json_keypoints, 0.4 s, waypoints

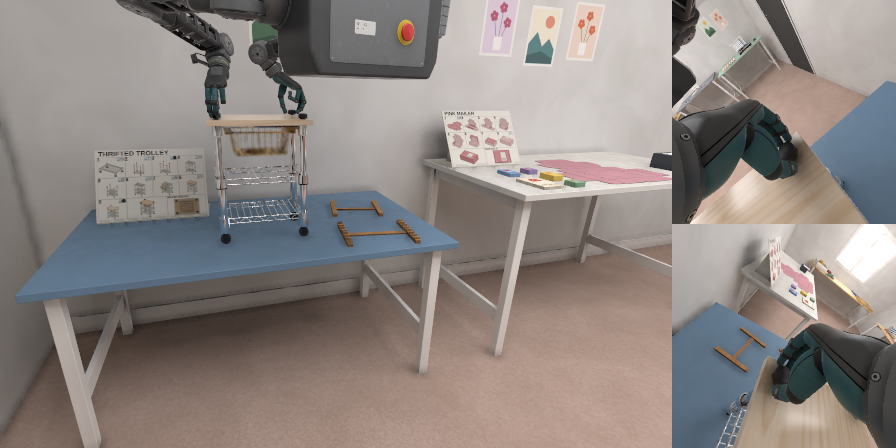R 597 -138 442, 1 -1 -100, -38 -92 1, 31, tips 14 23 124, 24 70 126, 5 69 125, -10 42 56. L 496 178 445, 0 -1 -100, 91 -42 1, 32, tips 16 -22 124, 25 -68 126, 7 -69 125, -10 -43 56. Base. Camera -745 534 529, 78 -52 -34, -54 -84 2
{"right": {"points": [596.7, -137.3, 562.5, 607.2, -114.6, 442.3, 587.5, -161.9, 442.6], "thumb": [13.9, 23.2, 124.1], "index": [23.9, 69.8, 126.1], "middle": [5.4, 68.9, 125.4], "ring": [-9.8, 42.5, 56.2]}, "left": {"points": [495.6, 179.8, 565.5, 519.3, 167.3, 445.7, 472.3, 189.0, 445.3], "thumb": [15.8, -21.6, 124.5], "index": [24.7, -68.2, 125.7], "middle": [6.8, -68.5, 125.2], "ring": [-10.2, -42.6, 55.8]}, "base": [0.0, 0.0, 0.000]}

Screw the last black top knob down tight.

{"right": {"points": [597.4, -136.8, 563.5, 583.3, -113.3, 443.2, 611.3, -163.5, 443.8], "thumb": [14.7, 20.2, 124.1], "index": [23.9, 72.8, 125.1], "middle": [6.6, 72.9, 125.2], "ring": [-9.8, 40.0, 65.2]}, "left": {"points": [496.0, 180.6, 565.5, 522.2, 191.9, 445.4, 470.7, 165.9, 445.6], "thumb": [14.8, -20.6, 124.5], "index": [23.7, -73.2, 125.7], "middle": [6.8, -72.9, 124.5], "ring": [-10.2, -39.8, 64.9]}, "base": [-0.1, -0.1, 0.000]}
